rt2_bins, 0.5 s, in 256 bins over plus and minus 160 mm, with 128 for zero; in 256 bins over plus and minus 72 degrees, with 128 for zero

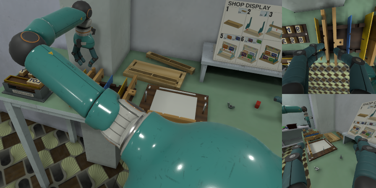R 456 -165 247, 35 93 -7, 94 -35 -1, 126, tips 0 -75 146, 12 74 147, -12 74 147. L 408 601 159, 8 10 -99, 2 -99 -10, 22, tips 0 20 145, 12 -19 146, -12 -19 147. Base. Camera -293 57 691, 72 29 -63, 40 -91 5

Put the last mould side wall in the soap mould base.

0 128 128 128 128 128 128 0 128 128 128 128 128 128 128 128 128 123 142 110 124 133 137 210 128 128 128 128 128 128 128 128 128 128 128 128
